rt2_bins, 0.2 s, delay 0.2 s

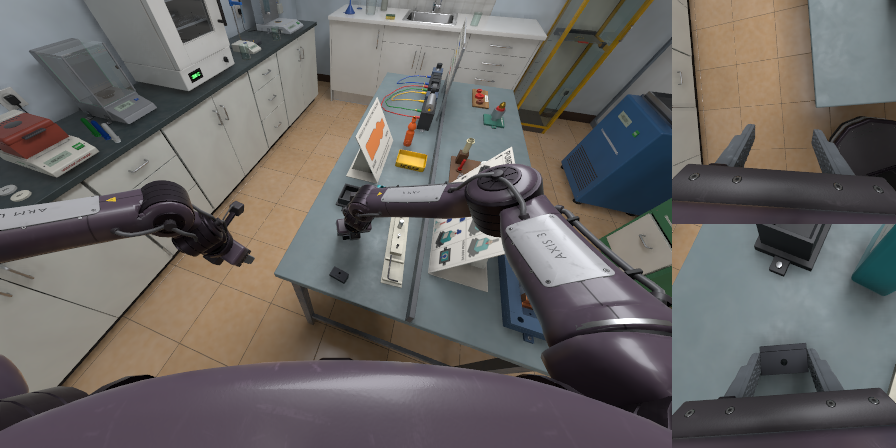R 604 -52 31, 38 5 -92, 14 -99 0, 56. L 438 271 174, 34 5 -94, -48 -85 -22, 70. Base. Head 0 53. Camera 130 2 721, 59 0 -80, 0 -100 0

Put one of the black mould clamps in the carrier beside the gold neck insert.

0 129 128 132 128 128 128 149 128 122 128 127 128 128 93 128 128 128 128 128
